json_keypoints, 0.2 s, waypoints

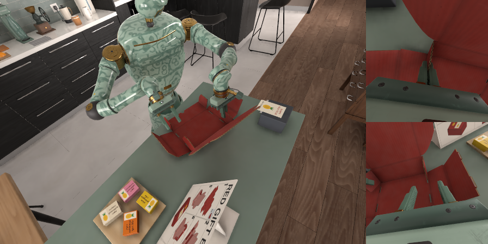R 580 -165 103, 76 8 -64, 10 -99 -1, 53. L 648 80 56, 20 3 -98, 11 -99 -1, 2. Base. Camera 1055 -320 674, -60 26 -76, 52 85 -12
{"right": {"points": [488.0, -174.7, 180.2, 575.9, -128.5, 103.5, 583.3, -201.3, 103.0]}, "left": {"points": [624.6, 76.2, 174.0, 649.4, 68.5, 56.4, 646.9, 90.7, 56.5]}, "base": [0.0, 0.0, 0.000]}

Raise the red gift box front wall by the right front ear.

{"right": {"points": [450.4, -178.4, 156.4, 543.9, -131.7, 87.0, 551.4, -204.6, 86.7]}, "left": {"points": [603.6, 74.1, 165.9, 643.5, 67.7, 52.3, 640.8, 91.1, 52.4]}}
